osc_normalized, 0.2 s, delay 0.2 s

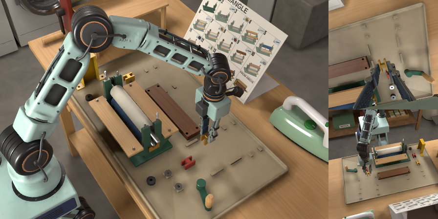R 548 -130 114, 0 0 -100, 0 -100 0, 25. Base. Camera -9 -695 1112, 37 55 -75, 83 -56 0

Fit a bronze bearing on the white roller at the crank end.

[-0.126, 0.072, 0.237, 0.000, 0.000, 0.000, 1.00, 0.000, 0.000, 0.000]
